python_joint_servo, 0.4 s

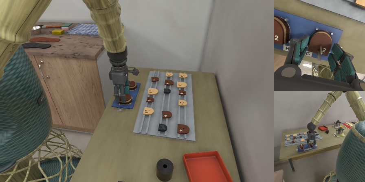R joints 135 0 48 121 -55 -40 103, 511 123 38, 1 -1 -100, -30 -95 0, 62. Torso joints 528. Base. Camera 535 -573 591, 5 79 -61, 99 -10 -4
arm.servo_j([2.363, 0.007, 0.839, 2.108, -0.967, -0.705, 1.802])
arm.gripper.move(0.062)
torso.move(0.528)
base.move(0.000, 0.000, 0.000)

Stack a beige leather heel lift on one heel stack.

arm.servo_j([2.393, 0.044, 0.876, 2.105, -0.925, -0.761, 1.771])
